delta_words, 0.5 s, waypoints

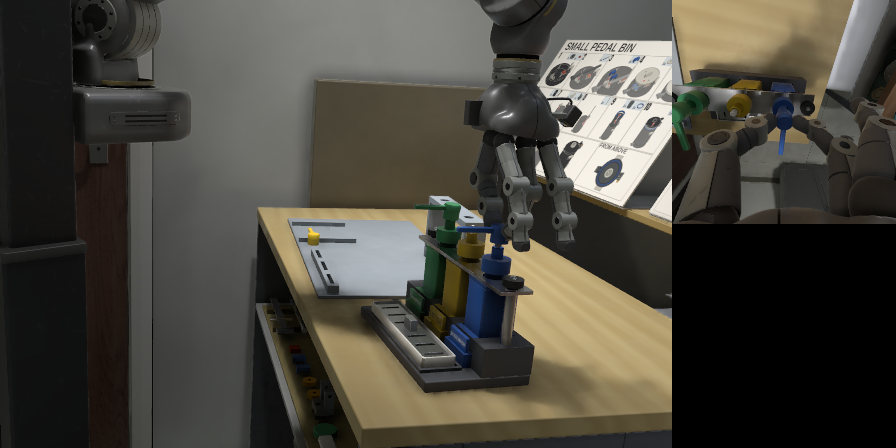R 229 206 908, 1 100 -5, 31 -5 -95, 19, tips 0 -21 175, 30 96 176, 0 21 178, -30 95 176. Base. Camera 1234, 2 24 97, 100 -6 0

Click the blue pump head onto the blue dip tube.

R left 1 down 18 tipaway 0 close 15t500524489i500500500m500462480r500500500 B500500500
